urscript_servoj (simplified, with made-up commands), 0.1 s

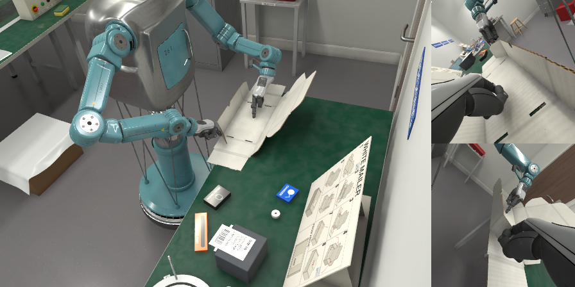R joints 33 70 -65 125 57 -29 -13, 347 -203 847, 14 5 -99, 42 90 11, 0, tips 34 79 93, 22 104 125, 5 40 64. L joints 29 19 -30 87 64 -77 -63, 438 88 809, 2 -9 -100, -3 100 -9, 0, tips 33 -79 92, 20 -103 125, 5 -40 64. Torso joints 338. Base. Camera 907 -1127 1880, -36 62 -69, 91 41 -10
right: servoj([0.5686, 1.2273, -1.1341, 2.1783, 0.9870, -0.5117, -0.2340])
right: rq_move(255)
right: set_thumb([0.034, 0.079, 0.093])
right: set_index([0.022, 0.104, 0.125])
right: set_middle([0.005, 0.040, 0.064])
left: servoj([0.5028, 0.3271, -0.5178, 1.5138, 1.1125, -1.3480, -1.1046])
left: rq_move(255)
left: set_thumb([0.033, -0.079, 0.092])
left: set_index([0.020, -0.103, 0.125])
left: set_middle([0.005, -0.040, 0.064])
set_torso([0.338])
set_base([0.000, 0.000, 0.0000])

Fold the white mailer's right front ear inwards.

right: servoj([0.6620, 1.1040, -1.1477, 2.0749, 1.1507, -0.6018, -0.2992])
right: set_index([0.019, 0.102, 0.126])
left: servoj([0.5074, 0.3210, -0.5411, 1.5005, 1.0794, -1.3527, -1.0923])
left: set_thumb([0.033, -0.079, 0.091])
left: set_index([0.023, -0.101, 0.126])
set_base([0.000, 0.000, 0.0004])
